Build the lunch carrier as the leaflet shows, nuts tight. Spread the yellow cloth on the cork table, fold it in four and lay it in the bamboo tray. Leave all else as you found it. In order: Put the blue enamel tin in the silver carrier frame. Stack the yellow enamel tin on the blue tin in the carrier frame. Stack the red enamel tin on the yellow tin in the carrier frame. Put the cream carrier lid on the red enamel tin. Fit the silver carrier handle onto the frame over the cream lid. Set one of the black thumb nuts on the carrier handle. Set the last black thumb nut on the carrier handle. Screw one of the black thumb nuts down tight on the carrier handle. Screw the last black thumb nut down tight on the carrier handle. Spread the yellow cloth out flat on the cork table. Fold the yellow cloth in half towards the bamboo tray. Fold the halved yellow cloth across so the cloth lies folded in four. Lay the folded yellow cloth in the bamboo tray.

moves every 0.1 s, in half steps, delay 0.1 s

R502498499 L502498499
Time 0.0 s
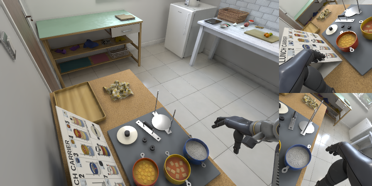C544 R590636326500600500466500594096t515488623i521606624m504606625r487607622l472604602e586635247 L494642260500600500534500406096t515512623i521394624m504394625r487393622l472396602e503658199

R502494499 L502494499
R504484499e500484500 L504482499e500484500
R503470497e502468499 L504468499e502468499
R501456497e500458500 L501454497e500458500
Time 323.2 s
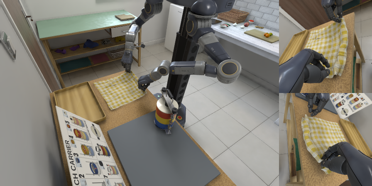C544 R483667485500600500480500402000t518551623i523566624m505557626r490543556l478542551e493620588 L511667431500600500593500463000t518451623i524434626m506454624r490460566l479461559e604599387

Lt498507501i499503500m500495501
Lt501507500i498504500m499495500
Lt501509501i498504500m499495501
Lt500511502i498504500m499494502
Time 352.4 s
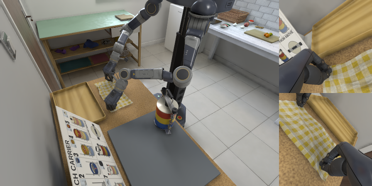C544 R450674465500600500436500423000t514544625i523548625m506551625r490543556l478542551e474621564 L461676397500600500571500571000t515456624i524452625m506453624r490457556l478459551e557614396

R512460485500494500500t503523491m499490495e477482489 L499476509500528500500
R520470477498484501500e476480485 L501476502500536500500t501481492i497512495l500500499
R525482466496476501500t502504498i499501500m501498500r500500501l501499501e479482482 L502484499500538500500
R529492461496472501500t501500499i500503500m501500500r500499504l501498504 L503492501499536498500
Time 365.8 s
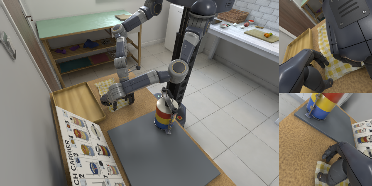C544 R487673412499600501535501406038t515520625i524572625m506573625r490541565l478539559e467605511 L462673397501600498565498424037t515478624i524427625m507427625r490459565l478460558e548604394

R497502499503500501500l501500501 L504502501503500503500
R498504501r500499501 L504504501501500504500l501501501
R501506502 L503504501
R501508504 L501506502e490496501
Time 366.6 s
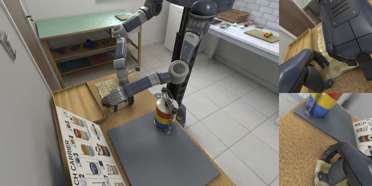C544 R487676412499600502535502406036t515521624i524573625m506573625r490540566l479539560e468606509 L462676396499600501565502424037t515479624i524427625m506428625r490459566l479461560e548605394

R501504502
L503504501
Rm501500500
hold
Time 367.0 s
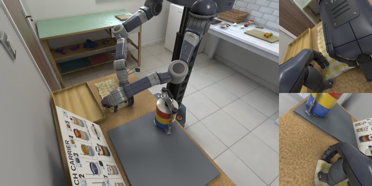C544 R487676411499600502535502406036t515521624i524572625m506572625r490540566l479539560e468605509 L462676396499600501565502424036t515479624i524427625m506428625r490459566l479461560e548605394

Lm500500501
L501506504
R501504504 L501506504499500498500
Rm500501500 Lt500500501m500499501
hold
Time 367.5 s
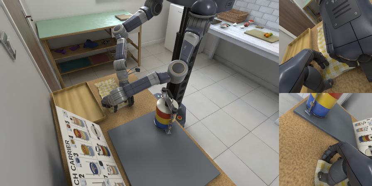C544 R487676411499600501535502406036t515521624i524572625m507572625r490540566l479539560e468605509 L462676396499600501565501424037t515480624i524427625m506429625r490459566l479461560e548605395

Ri500501500 Lm500498501
Lt500499500
Rt500504500i500497500m500496500 Lt500494499i500503500m500504500
R499504504t500505500 L501508504t500493499i500504500m500505500
R498504507i500496500m500495500
R499504509t500504500i500495500m500495500 L498508507i500504500m500505500
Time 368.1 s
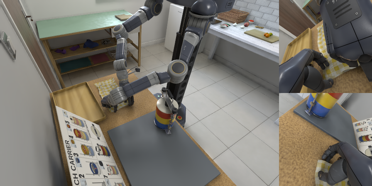C544 R487676411499600501535502406032t515524624i524572625m507569625r490540566l479539560e468605509 L462676396499600501565501424033t515479625i524430625m506431625r490459566l479461560e547605395

R498506511t500504500m500495500 L499508509i500504500m500505500
R498506511t500504500i500494500m500495500 L497508509i500504500m500505500
R498506511t500504500m500495500 L499508509t500498499i500504500m500505500
R498506513t500504500i499492499m500495500 L499508509i500504500m500504500
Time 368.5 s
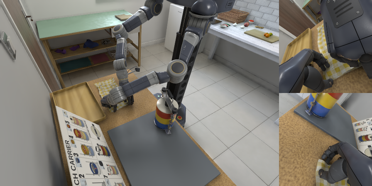C544 R486676412499600501535501406024t515528624i524572626m507564625r490540566l479539560e468606510 L461676397500600501565501424028t515479625i524435625m506437625r490459566l479461560e547605395

R498506513t500504500i499491499m500495500 L499508509i500504500m500504500
R496506514t500504500i499491499m500495500 L499506509t500498500i500504500m500504500
Rt500504500m500495500 L499506509t500498500i500503500m500504500
R498506511t500504500i500492499m500495500 L499506509i500503501m500504501
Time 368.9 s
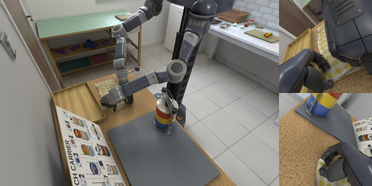C544 R486676413499600501535501406015t515533624i524568626m507558625r490540566l479539560e467606511 L460676398499600501565501424025t515481624i524439625m506441625r490459566l479461560e546605395

R498506511t500504500i500492499m500495500 L497506509i500503501m500504501
R496506514t500504500i500492499m500495500 L497506509i500504501m500504501
Rt500504500i499492499m500495500 L498506507i500504500m500504500
Rt500504500i499492499m500494500 Li500505500m500504500
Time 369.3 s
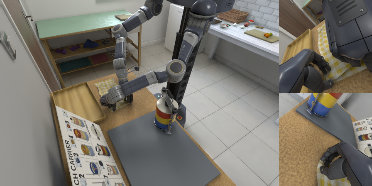C544 R486676415499600501535501406005t515537624i525563626m507552626r490540566l479539560e467606512 L459676399499600501565501424019t515481624i523446625m506448625r490459566l479461560e545605396

Rt500505500i499492500 Li500505500m500504500
Rt500506499i499493499m499498499 Lm500504501
R499508509t500504499i499492499 Lt500491499i500502499m500501499
Rt500507498i499494498m499495498 Lt501482497i498505498m500504498r500500498l500499498
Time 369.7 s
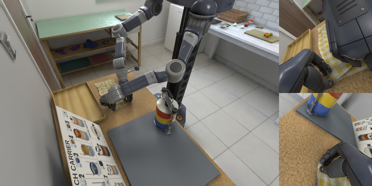C544 R485676415499600501535501406002t515538625i524558627m507551627r490540566l479539560e466606513 L459676400499600501565501424014t515481625i524451625m506453625r490459566l479461560e545605396

Rt501515495i498490497m499490496r500501498l500500498 L503506503t502474494i498508496m499507495r500500497l500500497
Rt502522491i497487495m499487494r500500497 L502506506500502500500t502473493i497508496m499508495l501500497
R501508508t502526489i497486494m498486492l501500497 Lt502480494i498507497m499507497r500500497l501500497
Rr500500497 Lr500500497
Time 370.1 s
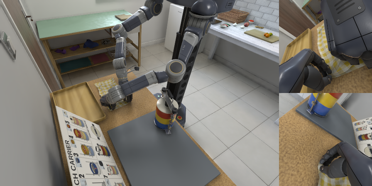C544 R485676415499600501535501406000t516538625i524555626m508551627r491540564l479539558e466606513 L460677399500600500565500424000t516469623i522455623m506457622r491459564l479461557e545605396

Rr500500497l501500497 Ll500500498
R503508508502500499500m496486493 Lt502481494i498508496r499500497l500500498
Rr499500497l500500498 Lt502480494l500500498
Ri497492497r499500497l500500498 Lr500500497l500499498
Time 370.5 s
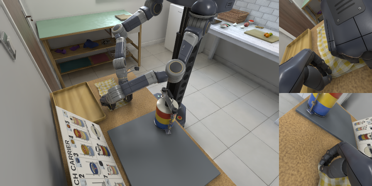C544 R485676415499600501535501406000t516538625i524551624m508551627r491540561l479539555e466606513 L460677399500600500565500424000t516469623i523456623m505458623r490460560l479461554e545605396

Rt502525490l500500498 Lt502479494r500499497l500499498
Rr500501498l500501498 Li496506498
R498506507r500501498l500501498 Ll500499499
R498502507 L500500506r500499499l500499499
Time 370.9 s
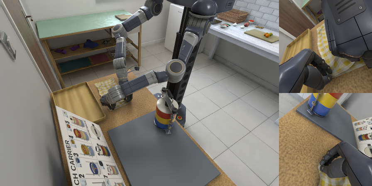C544 R486676415499600501535501406000t516539625i523551625m507551627r490540558l479540553e466606513 L460677399500600500565500424000t516468624i524455624m505458623r490459557l479460552e545605396

R500498506r500501499l500501499 L498496507i497508496
R499494504l500501499 L499490504t502480493r500499499l500499499
R501488504i499493497r500502499 L501484502r499499499
R501480504 L503480501i496507497
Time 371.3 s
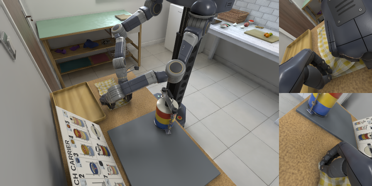C544 R485675415499600502535502406000t516540625i522549624m507551627r490541557l478541551e466606513 L459676400500600501564501424000t516467624i525455624m505457623r490458556l478458551e545605396

R502476506 L501478504
R500476506 L499476504
R500478506 L500476506i496508496
hold
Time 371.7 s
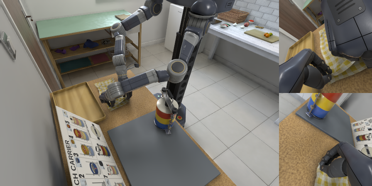C544 R485671416499600502535502406000t516540625i523548624m507551627r490542556l478541551e464604514 L459671400500600501565501424000t515467624i524455624m505457623r489458556l478458551e547604394

L501494502
L501498502
hold
hold
L500504506497500499500
